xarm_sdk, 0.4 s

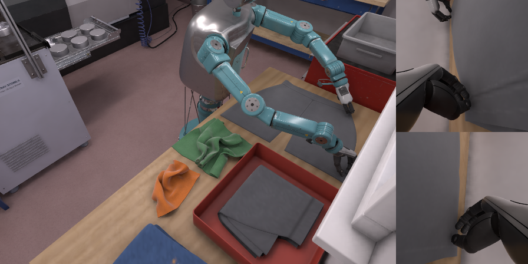R 779 -363 16, 39 -38 -84, 74 67 4, 12, tips 15 35 123, 21 61 124, 4 63 125. L 747 53 16, 51 21 -83, -45 89 -5, 3, tips 16 -42 121, 21 -58 124, 4 -61 124. Base. Camera 508 -1137 867, -31 60 -74, 88 47 0
right.set_servo_cartesian([779.2, -362.9, 16.0, 176.9, 33.1, 130.1])
right.set_gripper_position(105)
right.move_thumb(15.3, 35.4, 123.2)
right.move_index(20.7, 61.2, 124.3)
right.move_middle(4.4, 63.4, 124.7)
left.set_servo_cartesian([747.3, 53.5, 16.0, -176.8, 33.4, -151.5])
left.set_gripper_position(23)
left.move_thumb(16.2, -41.5, 121.3)
left.move_index(20.7, -57.6, 123.5)
left.move_middle(4.2, -60.8, 124.1)
base.move(0.0, 0.0, 0.0)

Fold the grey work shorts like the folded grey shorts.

right.set_servo_cartesian([779.5, -362.8, 14.0, 177.1, 33.1, 130.2])
right.set_gripper_position(0)
right.move_thumb(17.9, 61.0, 112.7)
right.move_index(19.7, 45.5, 118.4)
right.move_middle(4.4, 53.8, 121.7)
left.set_servo_cartesian([747.8, 54.0, 14.7, -177.0, 33.3, -151.6])
left.set_gripper_position(0)
left.move_thumb(18.1, -59.4, 113.8)
left.move_index(19.7, -43.7, 118.4)
left.move_middle(4.2, -53.0, 121.5)
base.move(-0.1, -0.2, 0.0)
